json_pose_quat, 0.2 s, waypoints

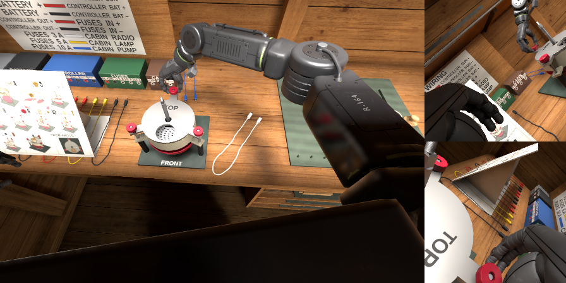R 602 52 987, 0 -2 -100, 26 97 -2, 24, tips 12 22 104, 20 59 105, 5 58 105, -8 34 55, -18 33 49. L 340 441 1032, 37 -21 -91, -78 45 -42, 32, tips 13 -17 105, 20 -62 105, 5 -61 105, -8 -34 56, -18 -33 50. Base. Camera 119 -8 1445, 49 -8 -87, -15 -99 0
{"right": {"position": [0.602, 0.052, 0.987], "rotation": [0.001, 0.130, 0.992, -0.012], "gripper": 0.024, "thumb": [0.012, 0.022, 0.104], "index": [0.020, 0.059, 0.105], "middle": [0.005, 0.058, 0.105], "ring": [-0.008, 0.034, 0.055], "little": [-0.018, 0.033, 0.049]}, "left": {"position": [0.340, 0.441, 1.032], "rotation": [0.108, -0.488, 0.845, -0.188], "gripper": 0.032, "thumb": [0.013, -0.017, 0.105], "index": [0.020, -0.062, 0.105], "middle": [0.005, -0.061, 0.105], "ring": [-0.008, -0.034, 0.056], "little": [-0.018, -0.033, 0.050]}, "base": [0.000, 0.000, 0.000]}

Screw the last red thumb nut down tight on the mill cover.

{"right": {"position": [0.600, 0.053, 0.987], "rotation": [0.000, 0.387, 0.922, -0.003], "gripper": 0.008, "thumb": [0.014, 0.036, 0.101], "index": [0.019, 0.051, 0.104], "middle": [0.005, 0.051, 0.103], "ring": [-0.008, 0.034, 0.052], "little": [-0.017, 0.033, 0.048]}, "left": {"thumb": [0.013, -0.017, 0.104]}}
